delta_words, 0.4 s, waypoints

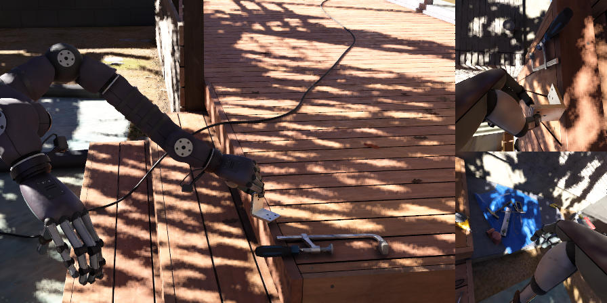R -261 547 1026, 0 100 0, 79 0 -61, 114, tips 15 -24 137, 21 109 141, 4 109 141, -13 110 136, -28 111 118. L 81 706 1697, 51 67 53, -79 12 61, 0, tips 14 -33 139, 15 -49 141, 7 -38 66, -9 -37 57, -23 -36 51. Camera 942, 0 33 95, 100 -1 0

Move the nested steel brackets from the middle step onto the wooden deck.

R down 1 near 1 L right 36 down 3 near 7 ccw 9t505469488i506529483m500500500r500500500l500500500
